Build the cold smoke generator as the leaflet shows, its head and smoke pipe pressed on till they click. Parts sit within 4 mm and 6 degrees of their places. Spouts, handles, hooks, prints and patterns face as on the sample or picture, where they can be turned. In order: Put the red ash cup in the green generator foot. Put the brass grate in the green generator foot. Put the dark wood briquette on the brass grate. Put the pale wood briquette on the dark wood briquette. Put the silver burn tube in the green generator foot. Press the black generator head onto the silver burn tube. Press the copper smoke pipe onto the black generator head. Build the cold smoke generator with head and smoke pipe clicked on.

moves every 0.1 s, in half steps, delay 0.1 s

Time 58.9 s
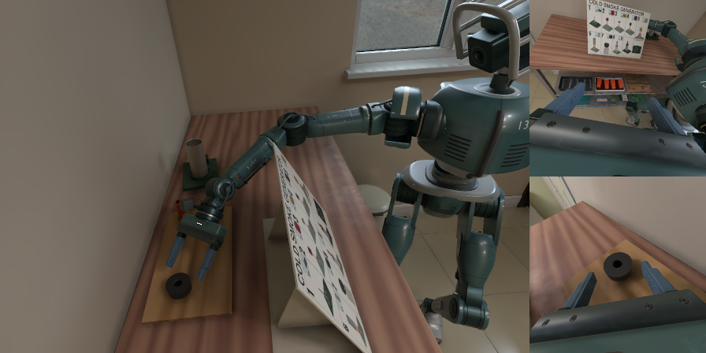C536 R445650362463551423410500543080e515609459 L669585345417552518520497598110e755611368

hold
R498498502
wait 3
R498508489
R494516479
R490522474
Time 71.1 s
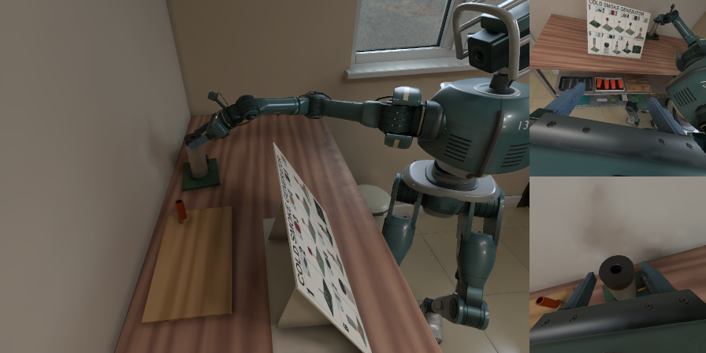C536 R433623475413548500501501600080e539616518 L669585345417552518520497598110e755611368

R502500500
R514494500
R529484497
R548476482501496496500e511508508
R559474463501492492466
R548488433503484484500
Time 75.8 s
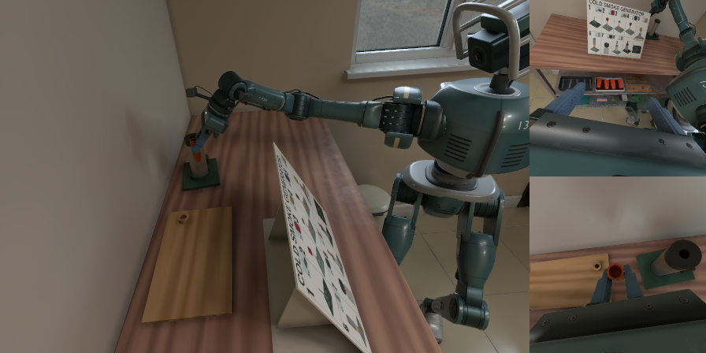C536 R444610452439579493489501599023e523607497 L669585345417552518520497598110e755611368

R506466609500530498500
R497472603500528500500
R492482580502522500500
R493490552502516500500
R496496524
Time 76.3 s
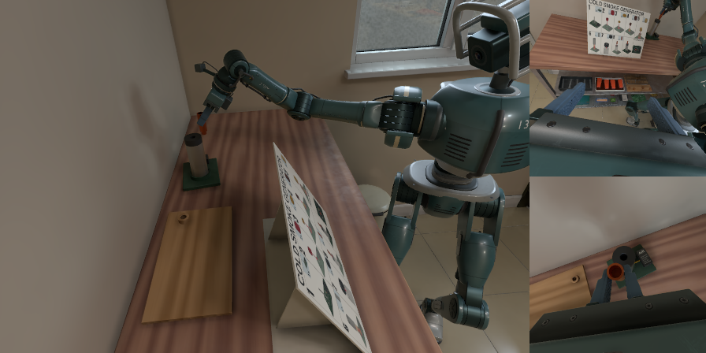C536 R443604473439579505509501600023e525608501 L669585345417552518520497598110e755611369

R499498508500502500500
hold
hold
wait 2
R486502502
R469506503
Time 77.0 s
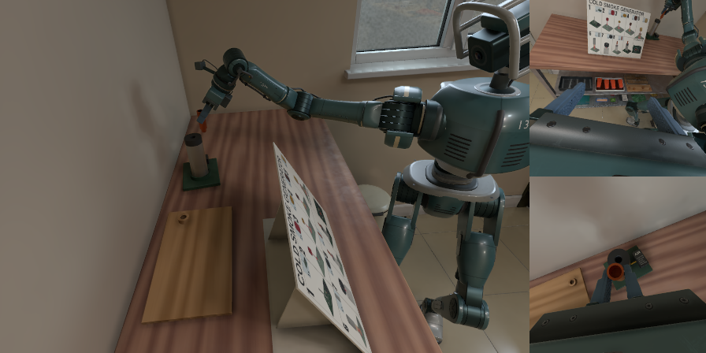C536 R442604474440579505510501599023e525608501 L669585345417552518520497598110e755611369

R457508505
R452510506
R465514504
R484516501
R494518501
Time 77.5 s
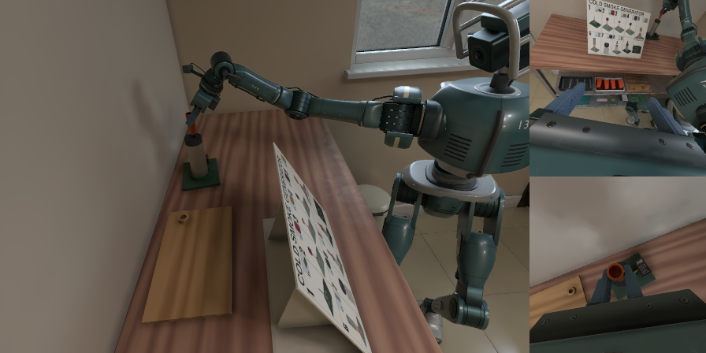C536 R432607475440580505510501600023e523606497 L669585345417552518520497598110e755611369

R498520500e505510505
R500520500e503510507
R502520502e505508509
R501522506500500498500
R501524508501502494500
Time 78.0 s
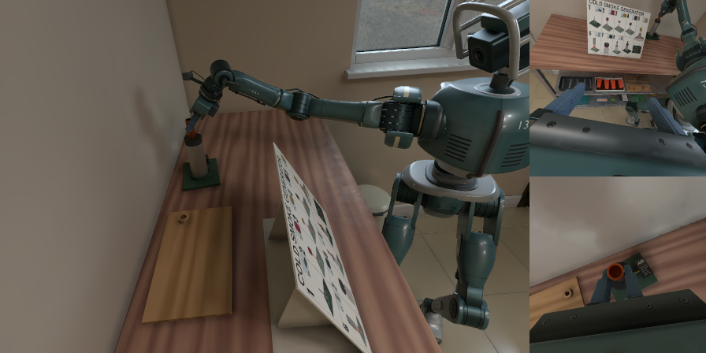C536 R432612475439579505510501600023e524608499 L669585345417552518520497598110e755610369

R500536512504504490500
R497546518504504489500
R496554522
R496562524505506485500
R496564524
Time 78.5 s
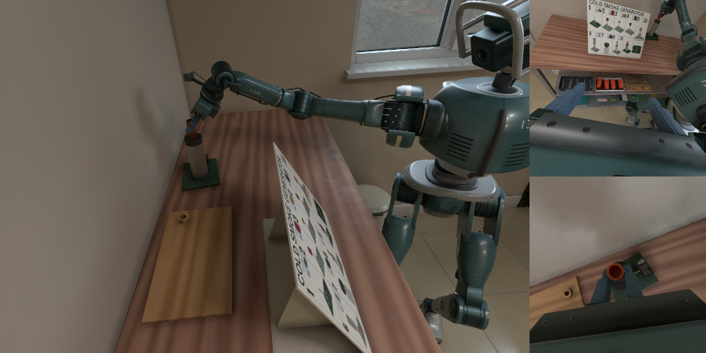C536 R432613475439579505510501599023e524608499 L671586345416552518520497598110e756610369

hold
R497532518503502492500
R496516511503500494500
R495500505502500498500
R498486500504500503500
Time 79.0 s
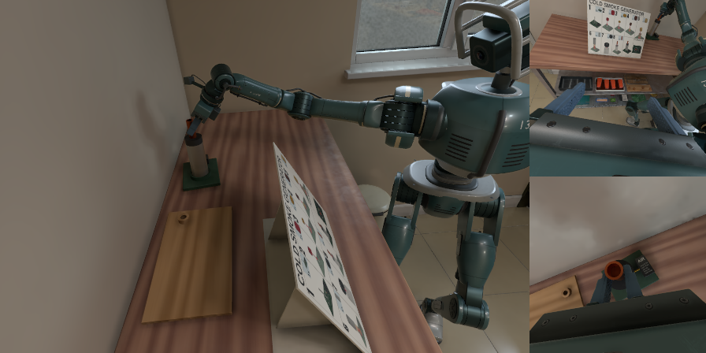C536 R432615475441580504510502599022e524608500 L669585345417552518520497598110e755611369

R500480498
R500478498
R500486500502500502500
hold
hold
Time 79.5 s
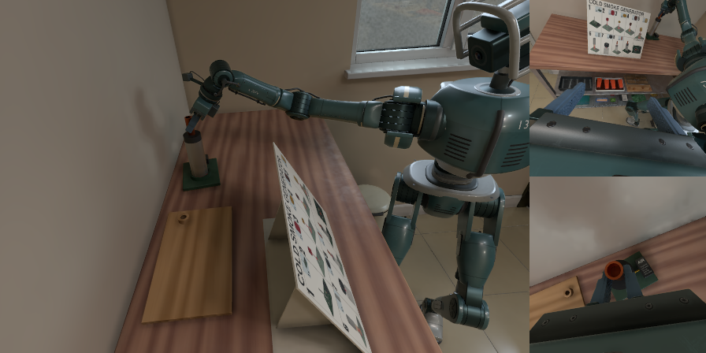C536 R432612475440580505510502599022e524607499 L669585345417552518520497598110e755611368

hold
R500502500
R500506500
R502508500
R502510500
R502508500
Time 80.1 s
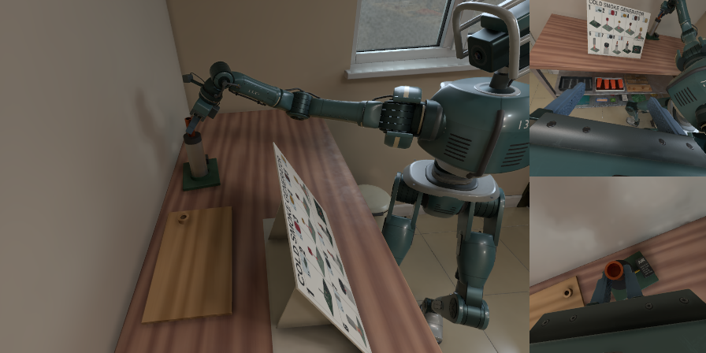C536 R432614475440580505510502599022e524608500 L669585345417552518520497598110e755611369

R502506500
hold
R500504502502500500534
hold
R500504502500500500500
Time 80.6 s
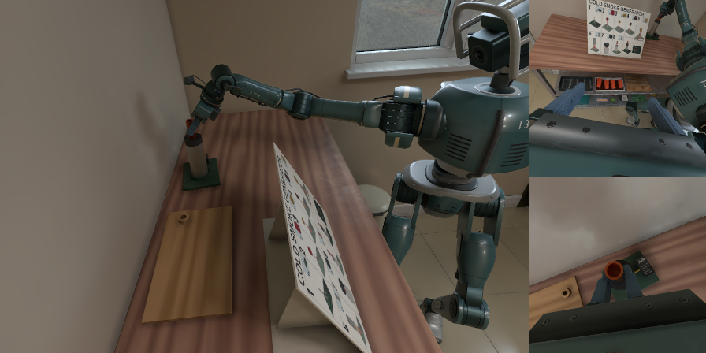C536 R432615475440580505510501599027e525608500 L669585345417552518520497598110e755611369

hold
hold
hold
R500498500
R510486500
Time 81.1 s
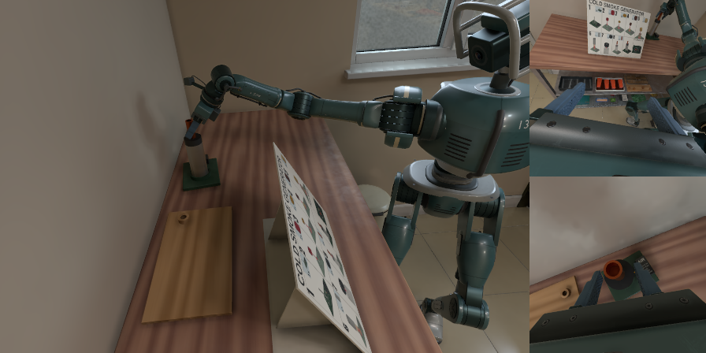C536 R432616475440580505510501599056e525608501 L669585345417552518520497598110e755611369

R523472496
R545452496502500502500e503508505
R566436495501500506500e508516512
R582440496500500510500 L500500500
R588452497500500510500
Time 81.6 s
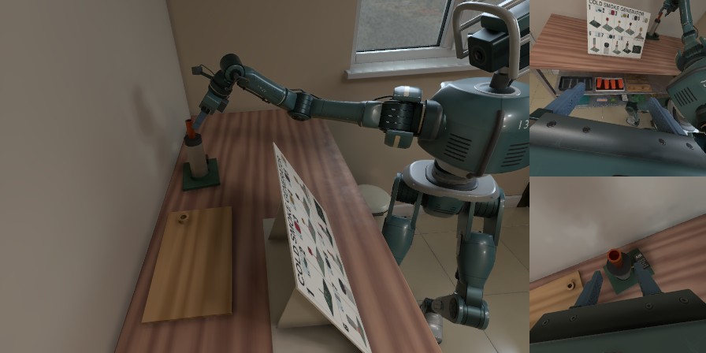C536 R444604474437577505510501600056e527611504 L669585345417552518520497598110e755611368

R569468498501500508500
R545482498501500506500
R520494499
hold
R502500500500500500500
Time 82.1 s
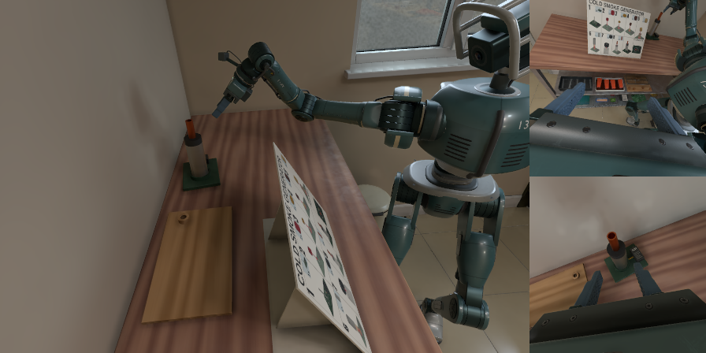C536 R457598474432573506510501600056e530613507 L669585345417552518520497598110e755611368

hold
R500500500
hold
hold
hold
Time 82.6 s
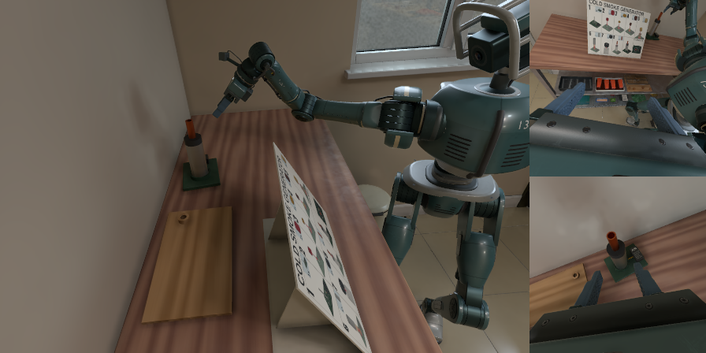C536 R457598474432573506510501600056e530613507 L669585345417552518520497598110e755611368

hold
hold
hold
hold
hold
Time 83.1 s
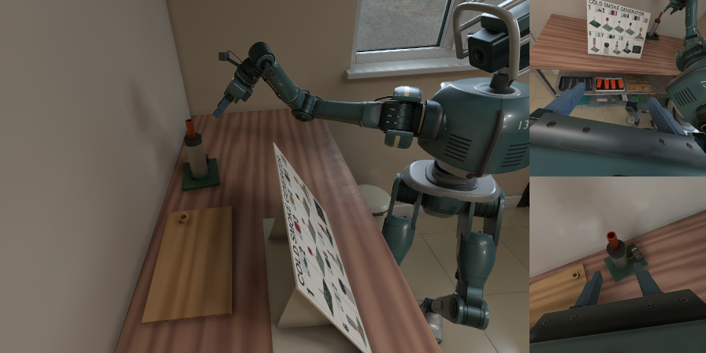C536 R457598474432573506510501600056e530613507 L669585345417552518520497598110e755611368

done
